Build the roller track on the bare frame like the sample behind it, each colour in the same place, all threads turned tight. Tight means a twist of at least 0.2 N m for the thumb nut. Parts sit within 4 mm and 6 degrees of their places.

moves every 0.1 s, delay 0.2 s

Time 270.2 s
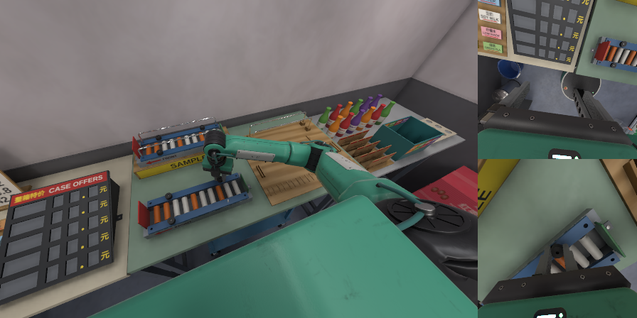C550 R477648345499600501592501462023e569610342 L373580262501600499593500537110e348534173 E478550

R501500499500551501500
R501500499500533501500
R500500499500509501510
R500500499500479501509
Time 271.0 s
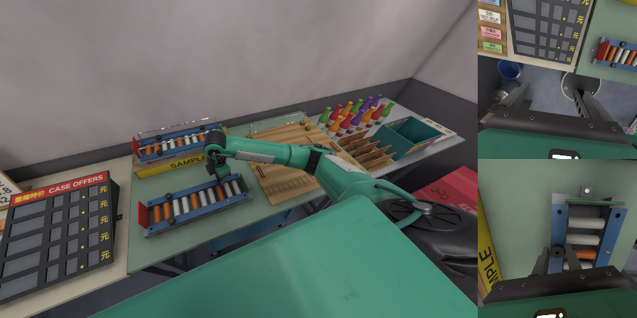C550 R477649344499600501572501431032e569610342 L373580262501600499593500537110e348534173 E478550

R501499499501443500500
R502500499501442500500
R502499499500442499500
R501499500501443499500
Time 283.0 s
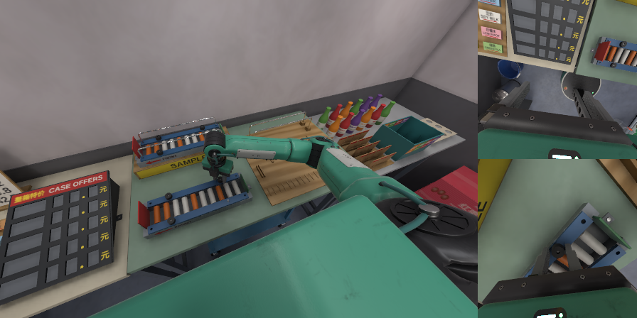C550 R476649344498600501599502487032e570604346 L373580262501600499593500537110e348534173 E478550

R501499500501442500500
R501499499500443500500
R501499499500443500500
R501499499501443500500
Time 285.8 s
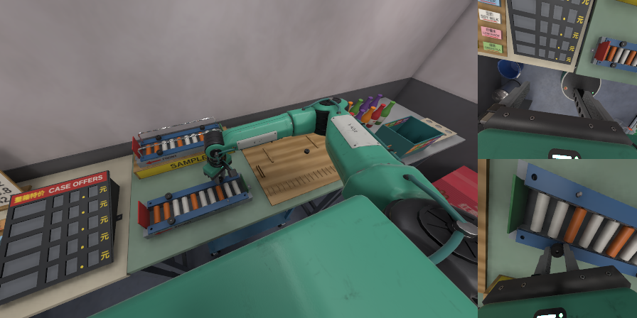C550 R476649344499600501422500437025e568578355 L373580261501600499593500537110e348534172 E478550

R501500499499558501500
R501500499499558501500
R501500499499557502500
R500500499499557502500
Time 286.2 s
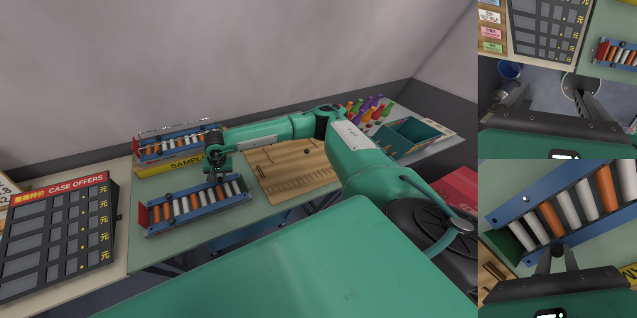C550 R476649344499600501401499516025e569583354 L373580261501600499593500537110e348534172 E478550

R500500499499558502500
R500500499500558501500
R500499499500557501500e501512496
R500499500500557501500
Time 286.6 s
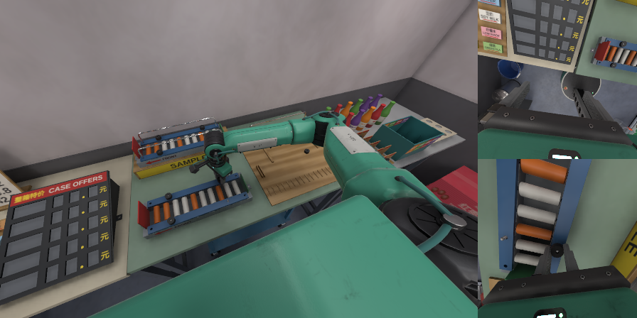C550 R476649344499600501445499584025e569588352 L373580261501600499593500537110e348534172 E478550

R499499500500558502500
R499499500500558502500
R499499500500557502500
R499499500499557502500e500512495
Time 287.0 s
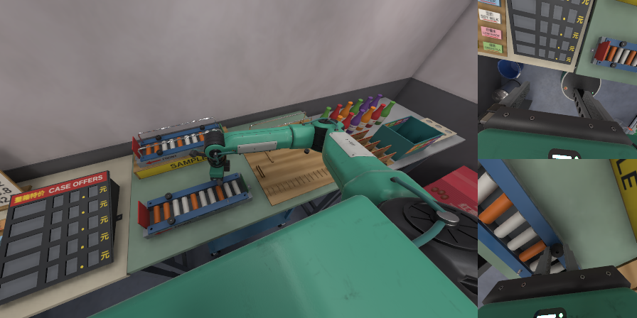C550 R476649344499600501525499597025e570594350 L373580262501600499593500537110e348534173 E478550

R499499500499558502500
R500499501499558502500
R500499501500557501500
R500499501500557501500
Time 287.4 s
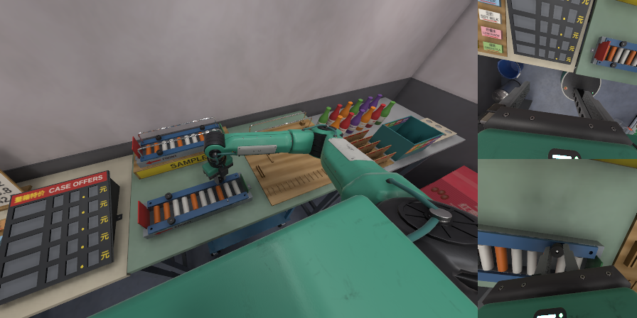C550 R476649344499600501589500546024e570600348 L373580262501600499593500537110e348534173 E478550

R500499501500558502500
R500499501500558502500
R500499501500558502500
R500499501500558502500
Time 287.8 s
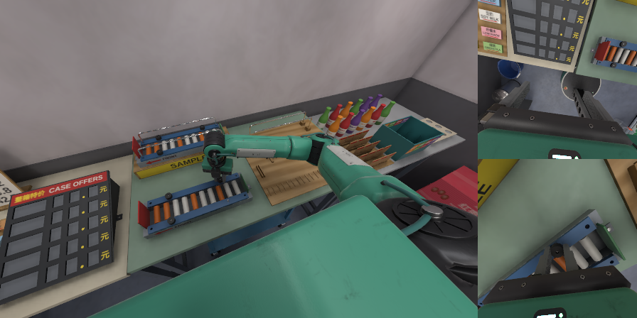C550 R476649344499600501594501466024e569607344 L373580262501600499593500537110e348534173 E478550

R500499501500554502500
R501499501500534501500
R501499500500509501510
R501499500501479501508
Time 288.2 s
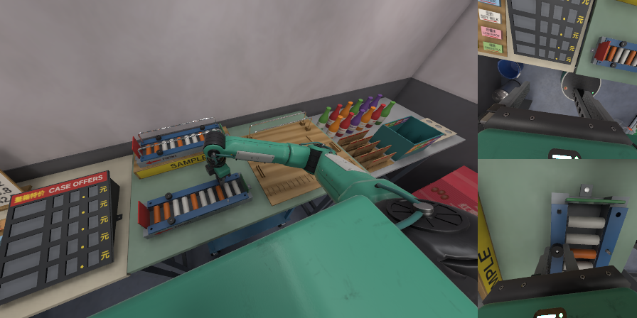C550 R476649344499600501542501409024e568614340 L373580262501600499593500537110e348534173 E478550

R501499500501456500500
R501499500501445499500
R501499500501443499500
R502500499501442500500
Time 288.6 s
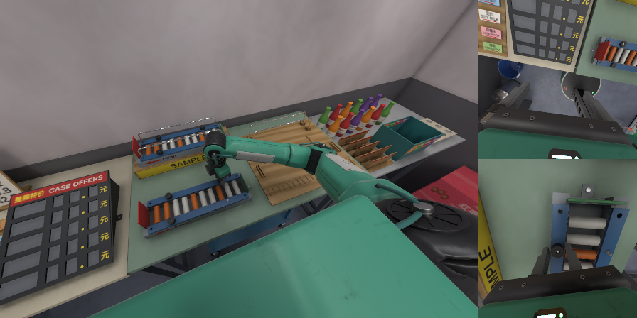C550 R476649344499600501573502431032e569609343 L373580262501600499593500537110e348534173 E478550

R502499499500442500500
R501499499500443500500
R501499500501443500500
R501499500501443500500
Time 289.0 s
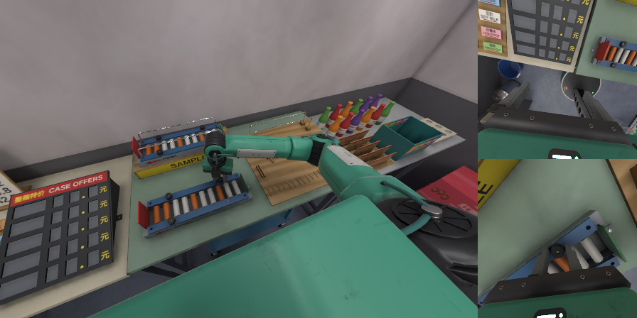C550 R476649344499600501600501508032e570602347 L373580262501600499593500537110e348534173 E478550

R501499499501442499500
R501499499501442499500
R501499499500443500500
R502499500500443500500e500483506
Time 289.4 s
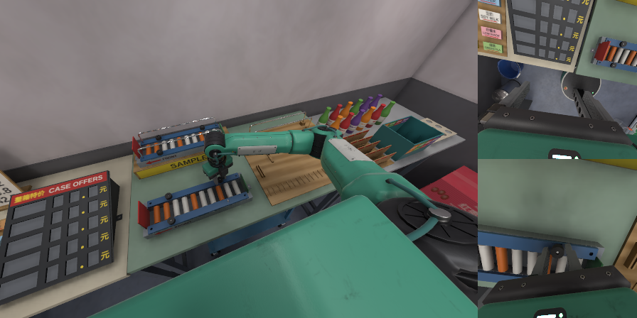C550 R476649344499600502561499579032e570595350 L373580262501600499593500537110e348534173 E478550

R502499500501442500500
R501499500501442500500
R501500499501443499500
R501500499500443499500
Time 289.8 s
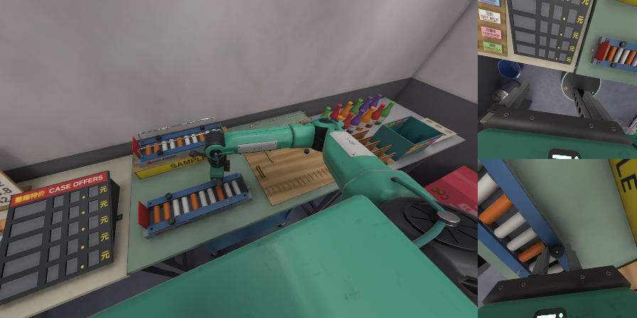C550 R476649344498600501482498598032e570589352 L373581262501600499593500537110e348534172 E478550

R501499499500443500500
R501499500500443500500
R502499500501443500500
R501499500501443500500
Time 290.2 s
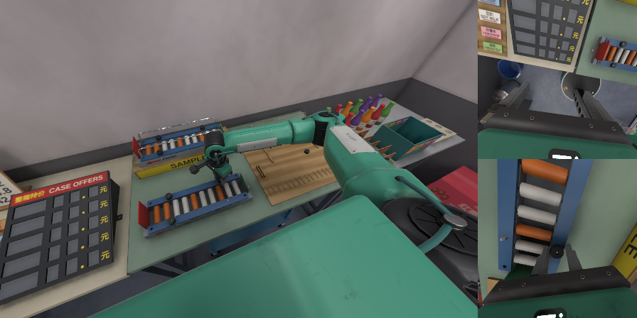C550 R476649344498600501415498553032e569584353 L373581262501600499593500537110e348534172 E478550

R501499499501442500500
R501499499501442499500
R501499500501443499500
R502499500501443499500
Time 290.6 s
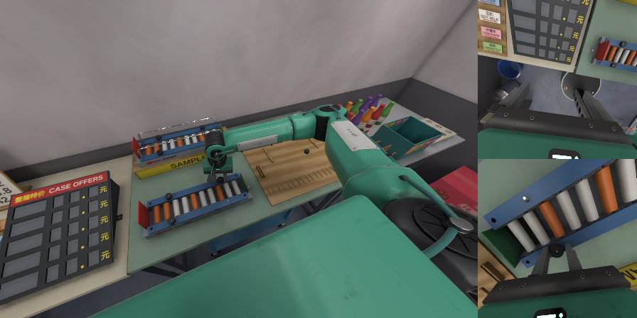C550 R476649344498600501404499472032e568580355 L373581261501600499593500537110e348534172 E478550

R501499499500446500500
R501499499500466500500
R501499500500490500483
R501499500500519500500e499501500
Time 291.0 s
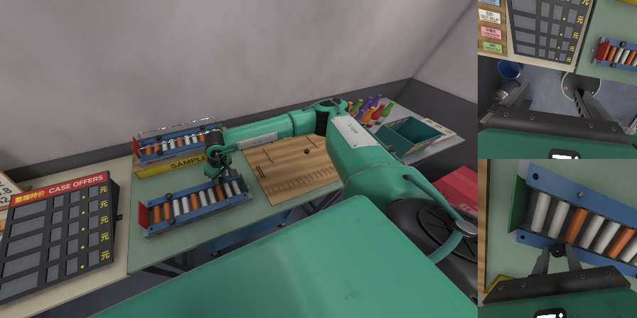C550 R476649344498600501451500413032e568576355 L373581262501600499593500537110e348534172 E478550

R501500499500541500500
R501499500500551500500
R501499499499552501500
R501499499499552501500
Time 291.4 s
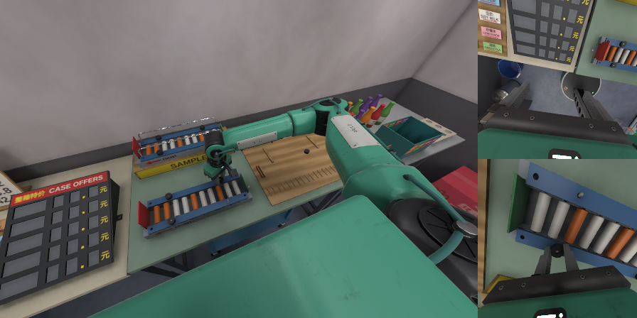C550 R476649344499600501424500434025e568578355 L373581262501600499593500537110e348534173 E478550

R501499499499553501500
R501499499499553501500
R501499499499553501500
R500499499499552502500
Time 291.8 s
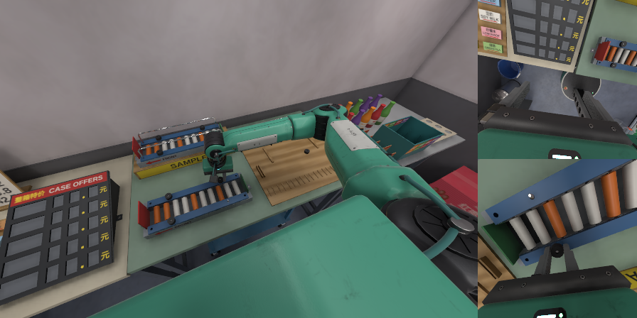C550 R476649344499600501400499505025e569582354 L373581261501600499593500537110e348534172 E478550

R500499499499552502500e502510497
R500499499500553502500
R500499499500553502500
R500499500500552502500
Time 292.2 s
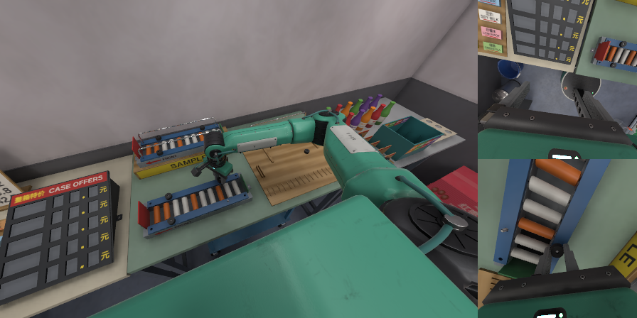C550 R476649344499600501431499572025e569587353 L373580261501600499593500537110e348534172 E478550

R500499500500552502500
R500499500500553501500
R500499500500553501500
R500499500500552501500e500510496
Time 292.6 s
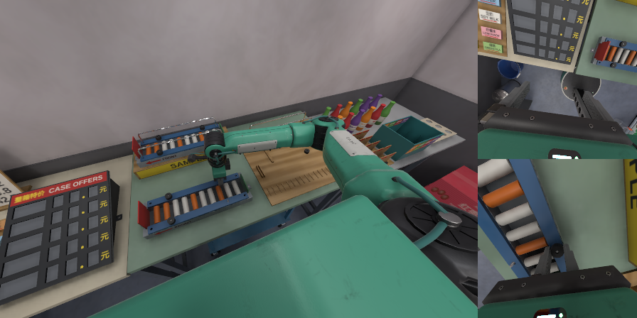C550 R476649344499600501500499600025e570592351 L373580262501600499593500537110e348534173 E478550

R500499500500552502500
R500499500500553502500
R500499500499550502500
R500499501499531501500
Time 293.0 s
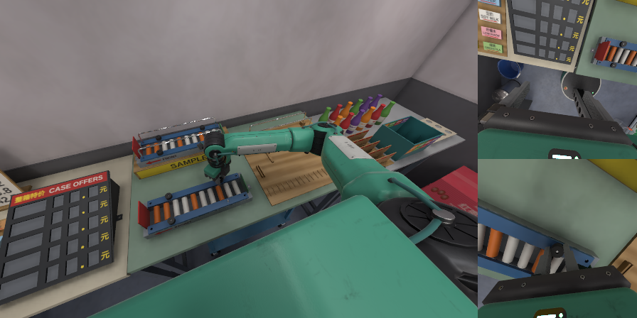C550 R476649344499600501569500572025e570597349 L373581262501600499593500537110e348534173 E478550

R500499501500512501500
hold
hold
R500499501500521501500
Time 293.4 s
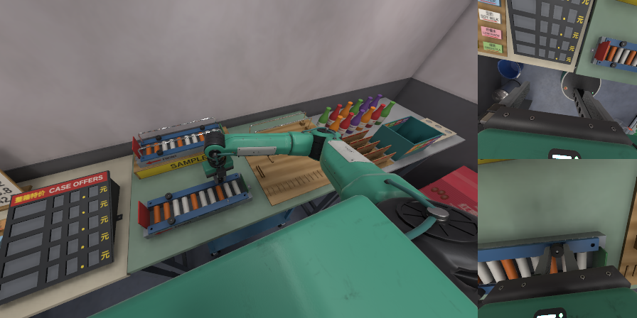C550 R476649344499600501591500541025e570599348 L373581262501600499593500537110e348534173 E478550

R500499501500543501500
R500499501500553502500
R500499501500550502500
R500499500500533501500
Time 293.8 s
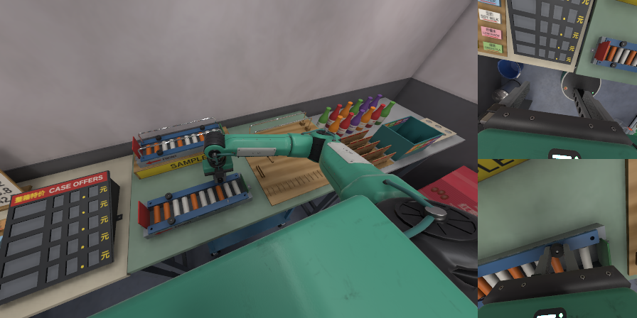C550 R476649344499600501600501503025e570604346 L373581262501600499593500537110e348534173 E478550

hold
hold
R500500499500500501500
R500500499500500501490
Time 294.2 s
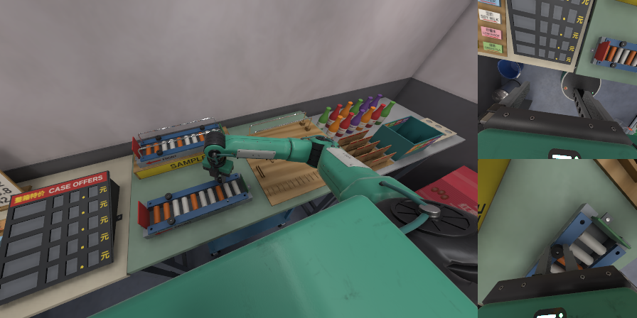C550 R476649345499600501594501465023e569606344 L373581262501600499593500537110e348534173 E478550

hold
R500500499500503501500
R500500499500521501500
R500500498499541501500e498511495
R499500498499553502500
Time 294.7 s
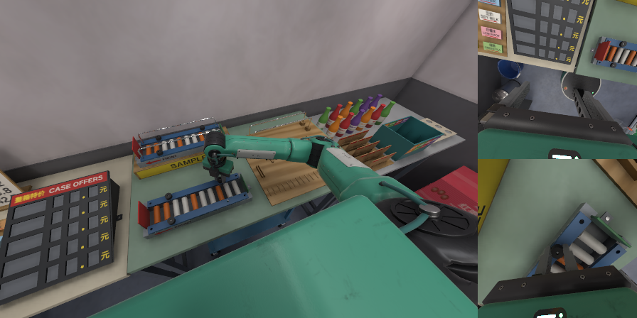C550 R477649345499600501585501447023e569607344 L373581262501600499593500537110e348534173 E478550

R499500499499552502500
R499500500500535501500
R500500500500515501490
hold
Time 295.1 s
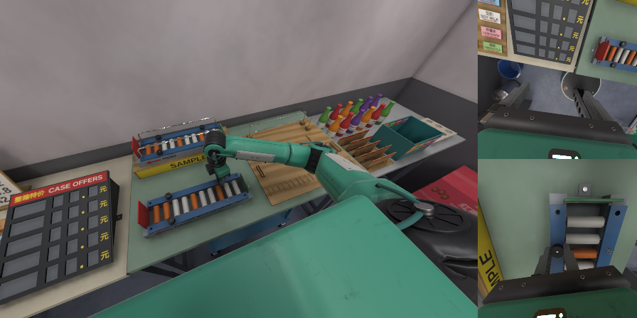C550 R476649344499600501545501411025e568612341 L373580262501600499593500537110e348534173 E478550

hold
hold
hold
R501500500501501500510
R501499500501501500507
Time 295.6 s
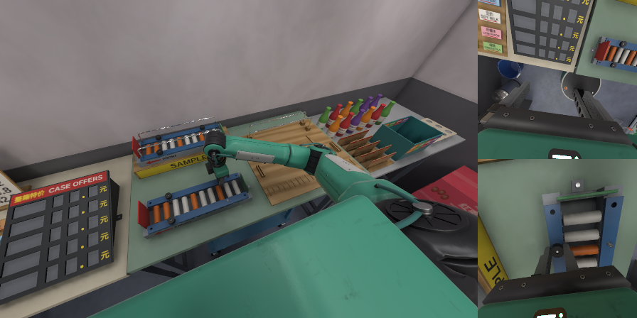C550 R476649344499600500542501409025e568612341 L373580262501600499593500537110e348534173 E478550

hold
hold
R501496500
R501490500
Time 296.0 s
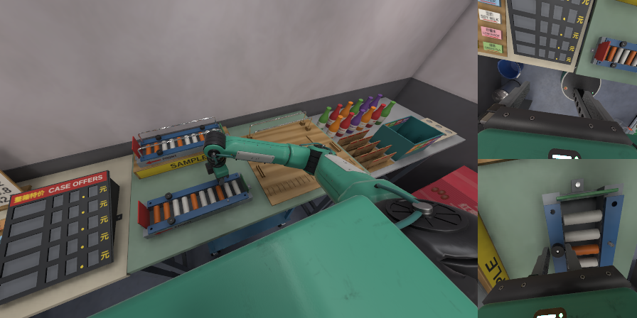C550 R476649344499600501541502409032e568612341 L373580262501600499593500537110e348534173 E478550

R504483501500497500500
R510476503500493500503
R517478506500488500505
R524486509500484500500
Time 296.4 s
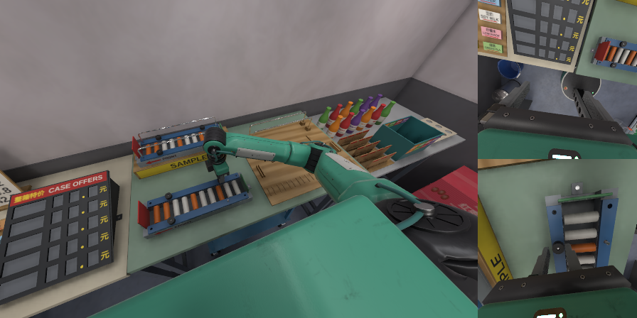C550 R478643345499600501545502411034e569609343 L373580262501600499593500537110e348534173 E478550

R527493511500482500503
R528496512500481500500
R528497511500481500500
R527497511500481500500
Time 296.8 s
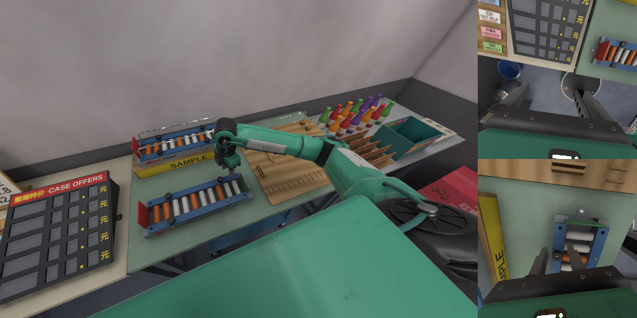C550 R488639350499600501566502425040e579604343 L373580262501600499593500537110e348534173 E478550

R528497512500481500500
R528498511500481500500
R528499511500481500503
R527499511500481500500
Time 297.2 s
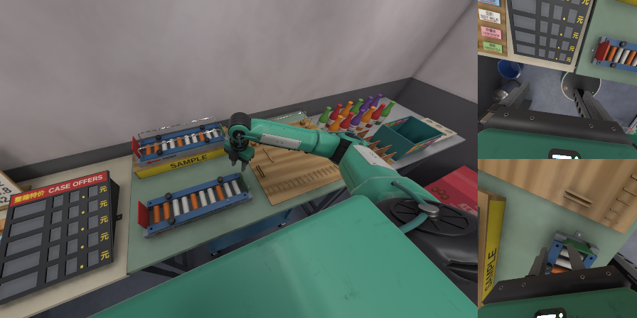C550 R499638355498600501584502446040e591599341 L373580262501600499593500537110e348534173 E478550

R527498512500481500500
R528499511500480500500
R527499511500480500500
R527500511500481500500
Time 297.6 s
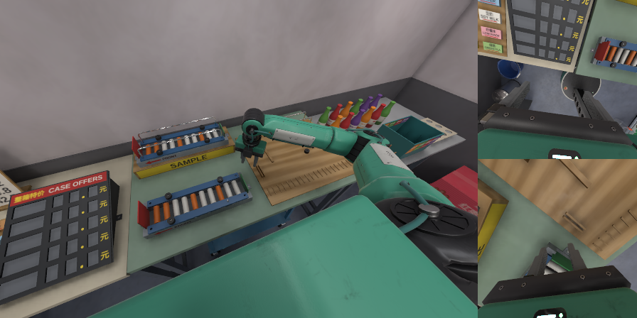C550 R510637360498600500596502472043e601594338 L373580262501600499593500537110e348534173 E478550

R526500511500482500500
R524500509500484500500
R523500509501484500500
R524500510501483500500
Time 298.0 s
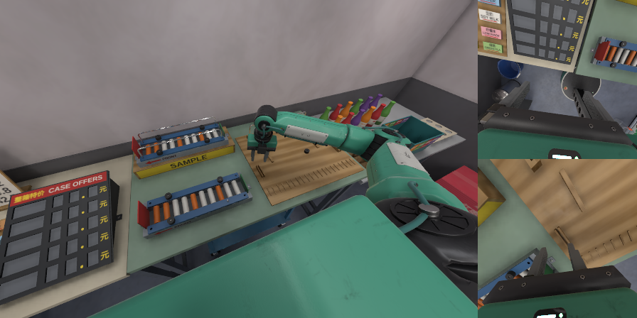C550 R521638364498600500600502498043e610589334 L373580262501600499593500537110e348534173 E478550

R526501511500482500500
R526501511500482500500
R527501511500481500500
R527502511500481500500
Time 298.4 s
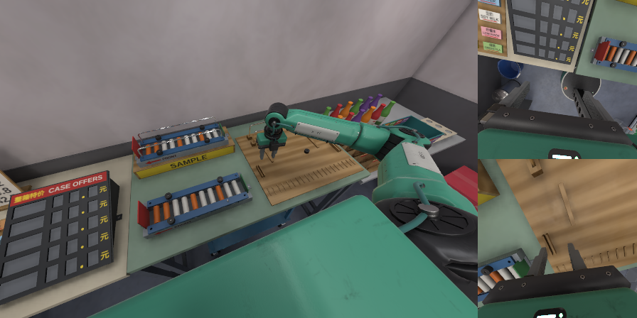C550 R531638369498600500597502524043e617585330 L373580262501600499593500537110e348534173 E478550

R527502511501481500500
R527502511501481500500
R527502511500481500500
R527503511500481500500
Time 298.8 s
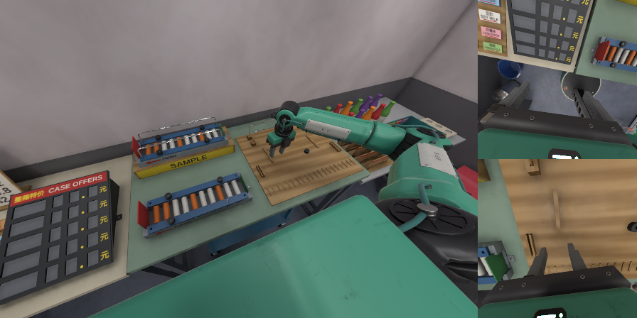C550 R542639374499600500587501550043e623581325 L373580262501600499593500537110e348534173 E478550

R527504511500480500500
R527504511501480500500
R527503511501481500500
R527503511500481500500
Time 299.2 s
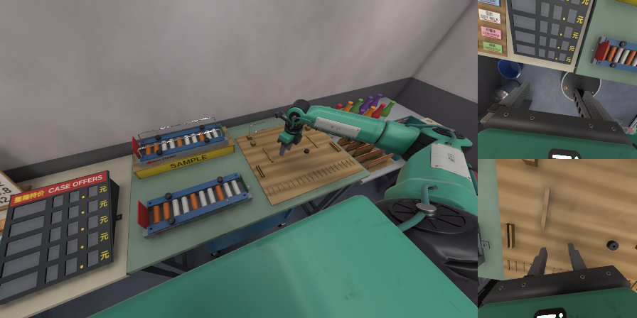C550 R554641379499600500569501572043e627578321 L373580262501600499593500537110e348534173 E478550

R527504511500481499500
R526505511501481499500
R526505511501481500500
R527505511500481500500
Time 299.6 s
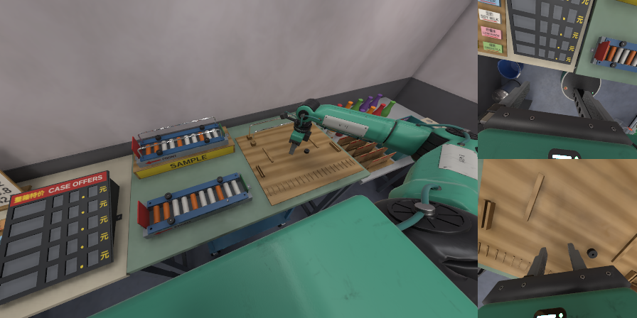C550 R565643384500600500547500589043e630576318 L373580262501600499593500537110e348534173 E478550

R527506511500481500500
R527506511501481500500
R527506511501480500500e503495497
R526506511500480500500e501494500
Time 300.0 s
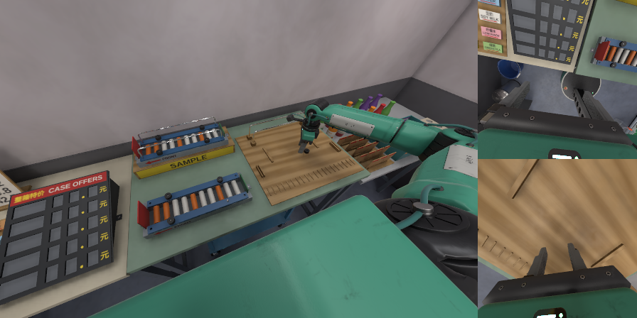C550 R576646389499600500520500598043e632574316 L373580262501600499593500537110e348534173 E478550

R523505510500483500500e501498499
R517503507501488500500
R511502504501493500500
hold
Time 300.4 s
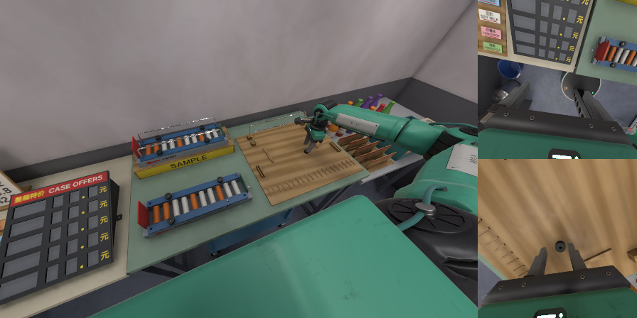C550 R586649393499600500496500600043e633573315 L373580262501600499593500537110e347534173 E478550

R501499499500499499500
hold
R499499499500500500500
R499502499
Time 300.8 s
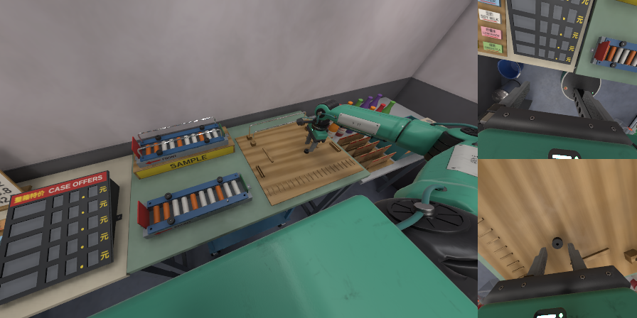C550 R587649394500600500493500600043e633573315 L373580262501600499593500537110e347534173 E478550

R500506499
R500510499
R500514500
R499515500
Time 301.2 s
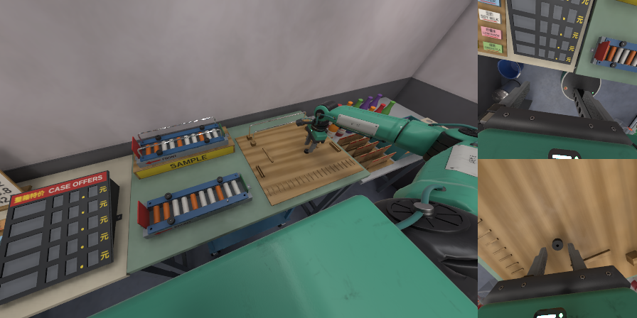C550 R587652394500600500493500600043e633574316 L373580262501600499593500537110e347534173 E478550

R499513499
R499509499
hold
hold
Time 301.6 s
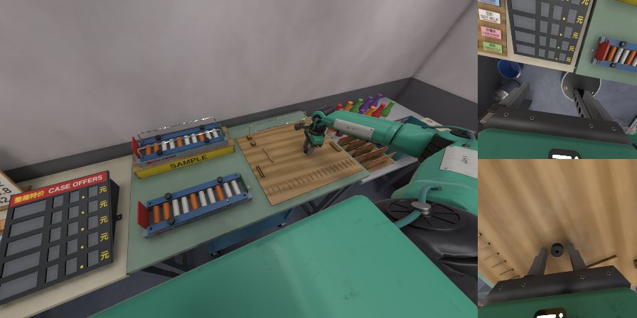C550 R586657394500600500493500600043e632576316 L373580262501600499593500537110e347534173 E478550

hold
hold
hold
R499499499
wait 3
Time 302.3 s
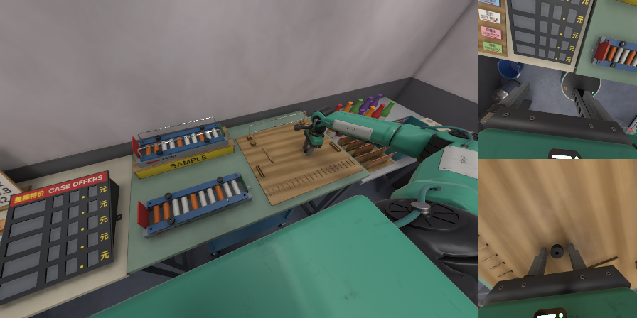C550 R586658394500600500493500600043e632576317 L373580262501600499593500537110e347534173 E478550

R500498499500500500472
hold
hold
hold
R500496499
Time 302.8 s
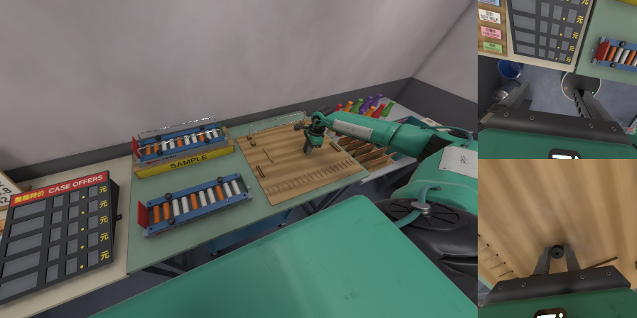C550 R586657394500600500493500600023e632576317 L373580262501600499593500537110e347534173 E478550

R501490498
R497483495500496500500
R489478490500490500500
R482480485500485500500
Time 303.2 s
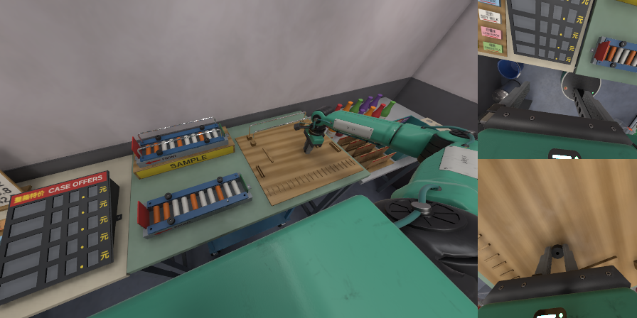C550 R586655394500600500493500600023e632575316 L373580262501600499593500537110e347534172 E478550

R478485483500482500500
R477490482500480500500
R477492482500480500500
R477492482500481500500
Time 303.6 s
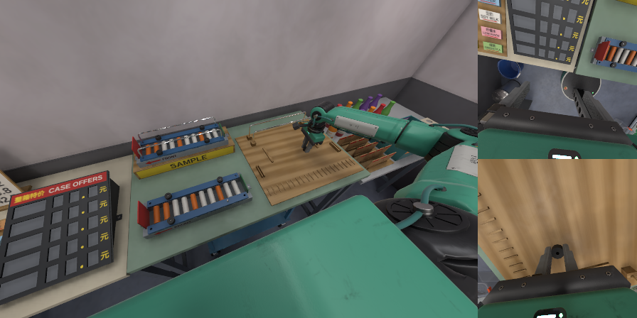C550 R578648388500600500471500596023e633573315 L373580262501600499593500537110e347534173 E478550

R476492482500481500500
R476492482500480500500
R477493482500480500500
R477493482499481500500
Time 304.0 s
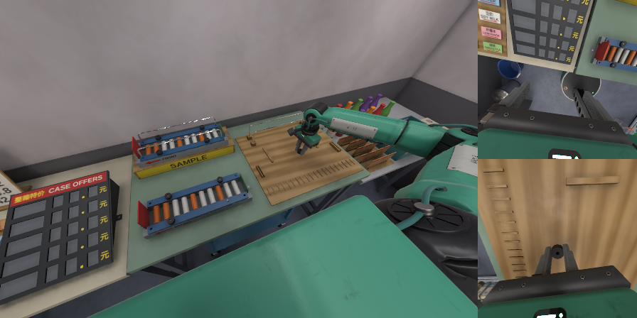C550 R568645381500600501445499583023e633573316 L373580262501600499593500537110e347534173 E478550

R477494482499481500500
R476494482500480501500
R477494482500480501500
R477494482500481500500
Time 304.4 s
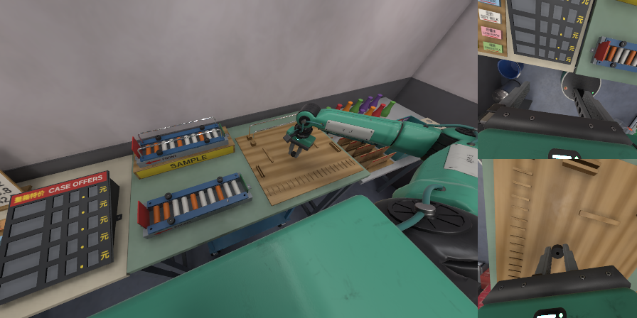C550 R558642374500600500423500564023e631575317 L373580262501600499593500537110e348534173 E478550

R477494482500481500500
R476495481500480500500e491503510
R477495482500480500500
R477495482500481500500
